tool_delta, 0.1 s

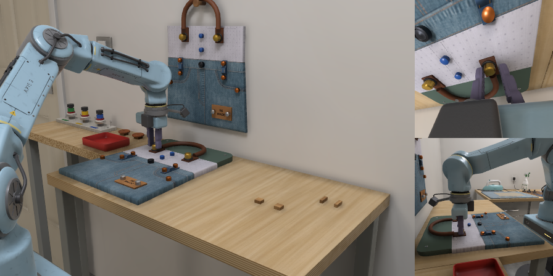R -150 352 1191, 0 100 0, -69 -1 73, 26. Camera 393, 0 27 96, 100 1 0

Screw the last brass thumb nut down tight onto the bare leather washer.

R500500500500500498508
